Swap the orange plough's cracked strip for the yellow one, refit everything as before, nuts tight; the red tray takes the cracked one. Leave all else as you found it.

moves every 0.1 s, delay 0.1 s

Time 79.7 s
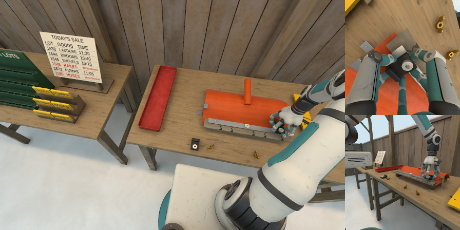C558 R642689347498600492402500520045t500466647i538488647m516523647r483524646l464488647e593556298

Rt500514495i482506493m489485491r511485492l518506493
R500496499502500499500t500513495m491486492r508487493
R499492498504500499500i483505494l517505493
R499486498505500499500
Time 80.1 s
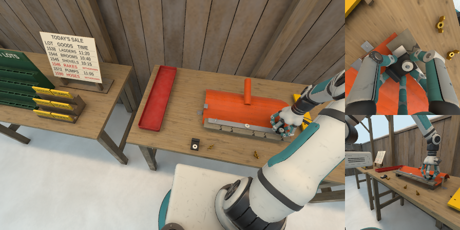C558 R642688347499600494402500520041t500467646i537489646m515522646r485522645l465489646e592555297

R499482498505500499500i483504494
R499482498m492486493r506487494
R500485499
R500492500
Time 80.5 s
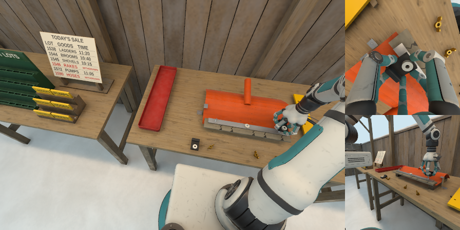C558 R642681347500600500402500520041t500467646i537488646m515521646r485522645l465489646e589550293

hold
R499499499
hold
R500499497m493486493r506487494l517504494
R502498492
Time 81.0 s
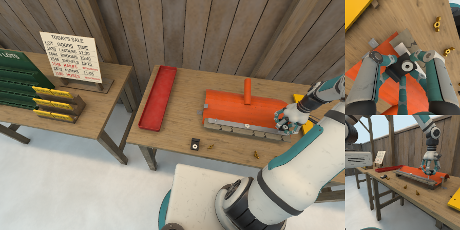C558 R642680347500600500402500520041t500467646i537488646m515521646r485522645l465489646e589549292

R505498484
R511498470
R516499458
R517505451
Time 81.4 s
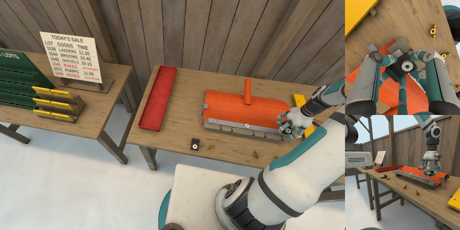C558 R644680339500600500402500520041t500467646i537488646m515521646r485522645l465489646e589548289

R517512451500499500500i483503494m494486493r505487494l517504493
R517520453
R516528456
R512532463
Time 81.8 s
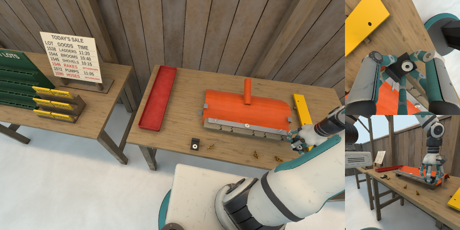C558 R652685319500600500402500519041t500467646i537488646m515521646r485521645l465489646e595547281

R509533471
R506531482
R502527492
R500519497m495486494r504487495l518504493
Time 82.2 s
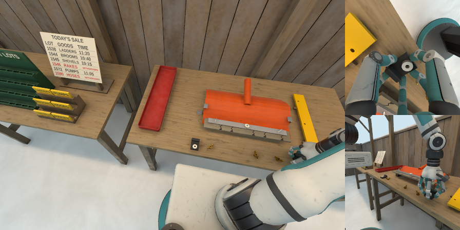C558 R657700306499600500402499519041t500467646i537488646m515521646r485521645l465489646e604554280

R499511499t500510496i487503496m496490496r503490496l513503495
Rt500503499i495501499m499496499r501497499l505501499
Rt500499500i501500500m500501500r500501500l499500500
hold
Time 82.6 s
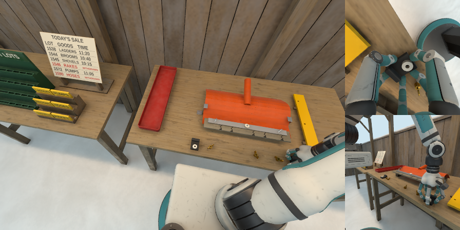C558 R657706305500600500402500519042t500466646i537488646m515522646r485522645l465489646e607558281

Rm500501500r499501500
Rt500499500i500499500m501500500l499500500
Rt500497500i502499500m502502500r498502500l497499500
Rt500493500i507497500m507507500r494507500l493497500
Rt500493500i508497500m509511500r492510501
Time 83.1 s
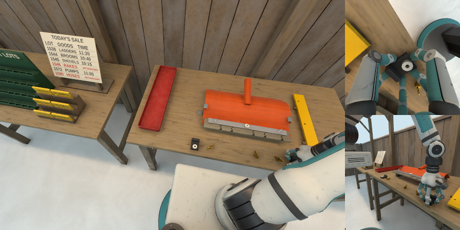C558 R657706305500600500402500519047t500464647i539487646m516523646r484524646l463488646e607557281

Ri505498500r493509501l496498500
Rt500498500i501500500l499500500
Ri499501500l501501500
Ri498501500r499502500l502501500
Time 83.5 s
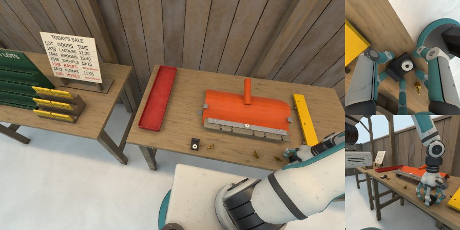C558 R657706305500600500402500519068t500457647i546485646m525533646r476533647l457486646e607557281

Ri497501500r499501500
Ri497501500
Ri497501500
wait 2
R499494500
R499488500
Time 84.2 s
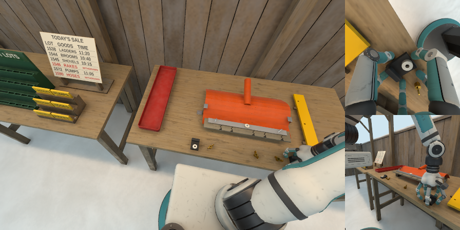C558 R657706305500600500402500519070t500457647i542487646m525534646r475535647l459487646e607557281

R497478501
R494470503
R487464509
R480462514
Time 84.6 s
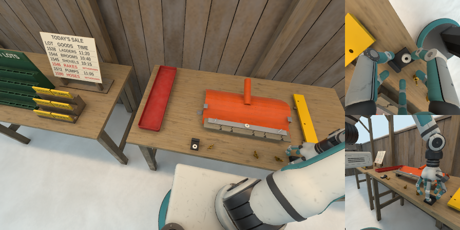C558 R656697306500600500402500519070t500457647i541487646m525534646r475535647l459487646e602552279

R476462518
R476465518
R481473514
R487483509
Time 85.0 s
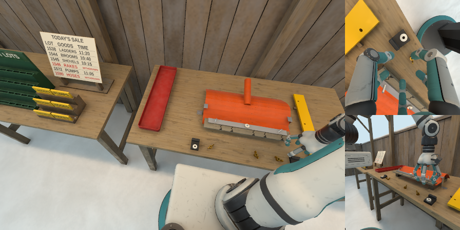C558 R647681314500600500402501519070t500457647i541487646m525534646r475535647l459487646e589543277

R494492504
hold
hold
hold
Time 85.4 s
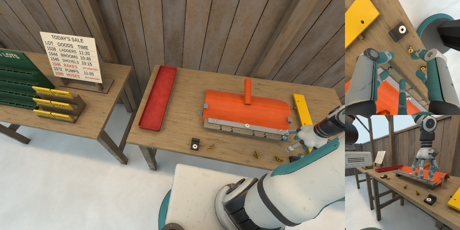C558 R643677316500600500402500519070t500457647i541487646m525534646r475535647l459487646e585540277

hold
Rt500498501i503499501m501502501r498502501l496499501
Rt500486503i518494503m508511503r492511503l482494503
Rt500469504i544486500m516523504r485521503l456485499
Rt500463501i557481490m524533500r477532500l443481490
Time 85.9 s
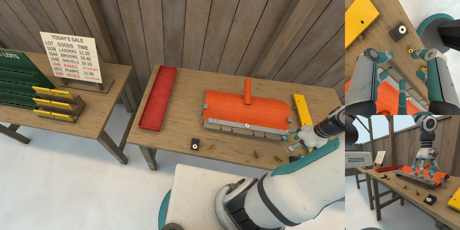C558 R643677316500600500402500519084t500449649i550484649m529540648r471540649l450484649e585540277

Rt500468497i547485486r479529497l453485486
Rt500481496i527491486m514519496l472491486
Rt500490497i513496491l487496491
Ri511496491l489497492
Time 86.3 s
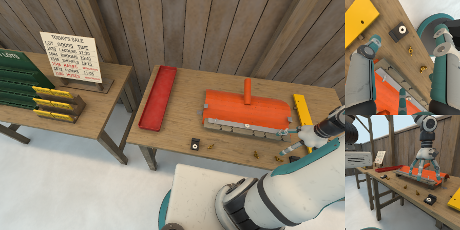C558 R643677316500600500402500519156t500414648i601467638m550569648r449570648l399467638e585540277

Ri508497494
Ri506498495l494498495
R498499501500501500500t500507500m498497500r502497500l498499498
R496499502500503500500t500510500m496494500r504494500
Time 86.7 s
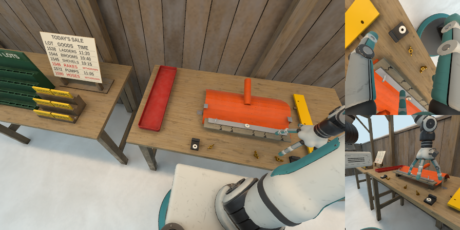C558 R643677316500600500402500519158t500410646i612463630m553573647r447572647l388464630e585540277

R494500504500506500500t500512500m494492500r506492500
R490501507500510500500t500510500m494492500r506492500
R487501509500512500500t500507500m494492500r506492500
R487501509501514500500t500506500m494492500r506491500
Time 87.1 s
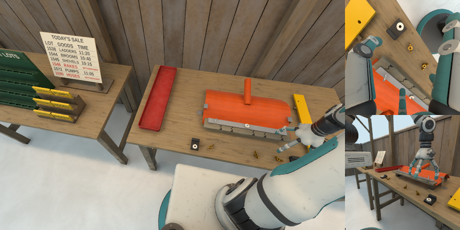C558 R641677319500600500404500528142t500422647i613463629m547565647r453564647l387464629e584540278

R487501510501514500500t500504500m494492500r507491500
R486501510500514500500t500505500m494492500r507491500
R486501510500514500500t500506500m494492500r507491500
R486501510500514500500t500507500m494492500r507491500
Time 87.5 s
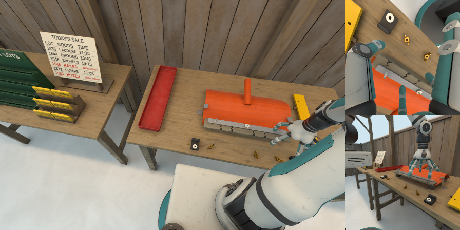C558 R635678323500600500412500548121t500429647i613463629m540555647r461554647l387463629e582540279

R486501510500514500500t500508500m494491500r507491500
R487501509500514500500t500508500m494491500r507491500
R487501509500514500500t500508500m493491500r507490500
R487501510501514500500t500508500m493491500r507490497
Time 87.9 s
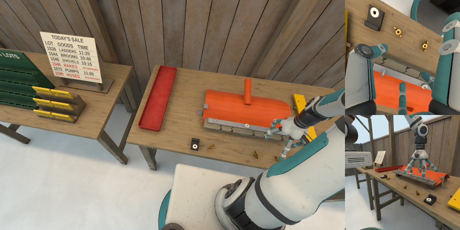C558 R629679328500600500425500566099t500438647i613463629m533546647r469544647l387463629e580540281

R486502510501514500500t500508500m493490497r507490493
R486501509500514500500t500509500m493490492r507490489
R486501510500513501500t500510500m493490489r506491489
R487501510500513501500t500511496m494491488r506492492
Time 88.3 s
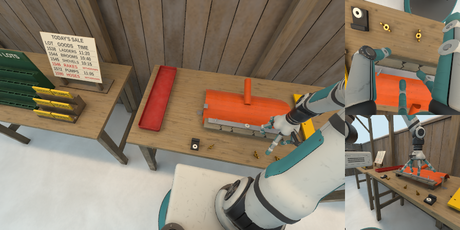C558 R623680333501600500441501581072t500448647i613463629m525534644r478531641l387463629e578540283

R487502509500514500500t500511492m494492492r506492496
R487502509501514500500t500511489m494492496r502497498
R487502509501514500500t500511489m498497499r502497499
R486502510500514500500t500511493m498497500r501498500
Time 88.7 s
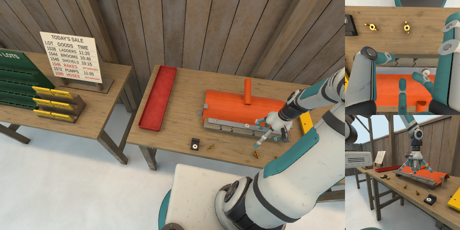C558 R617681337500600500459500591047t500462640i613463629m517524633r484522633l387463629e576540286

R486502510500514500500t500509497m499498500
R487502510500514500500t500498503i499500501m498498499r501498499l501500501
R487502509500514500500t500494502i500501500m499499500r501499500l500500499
R487502509501513500500t500498499i500501500l500500499
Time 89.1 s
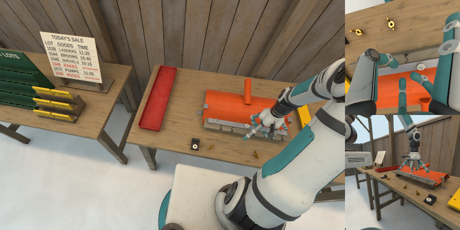C558 R611682342500600500480500598037t500472634i613463629m515521633r485520633l387463629e574541288

R487501510501513501500t500505497i500500499l499500499
R487501509500514501500t500502497i500499500m499499499r501499499l499500500
R487502509500514500500t500505497i497500503m497496498r502497498l501500501
R488503509500513500500t500503500i501500500m500500499r499500500l501500501
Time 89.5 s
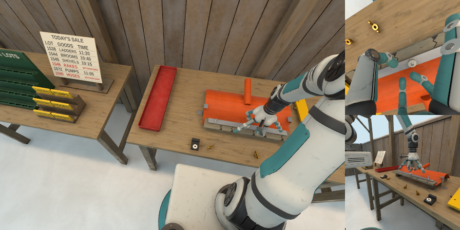C558 R605683347500600500504500600036t500471632i613463629m514520632r486520632l387463628e572542292

R490502507500511500500t500503499i499501501m499499499r501499499l502500501
R493501504501507500500t500504499i497501502m499498499r502498499l505502504
R496500502501504500500t500501501i501499498m501501501r499501501l499500499
Ri504499496
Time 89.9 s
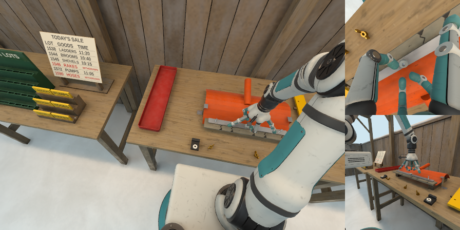C558 R601684350500600500518500598031t500475631i610465632m513518631r487518631l390464631e571542293

Ri502499498l497499498
Ri502499498l498499499
Ri502499498r500501500
Ri505499495
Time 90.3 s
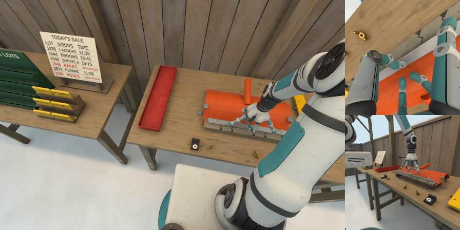C558 R601684351500600500519500598033t500475633i608465634m514520632r485519633l387463629e571542293

hold
Ri504499496
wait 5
R501504499
R501510499
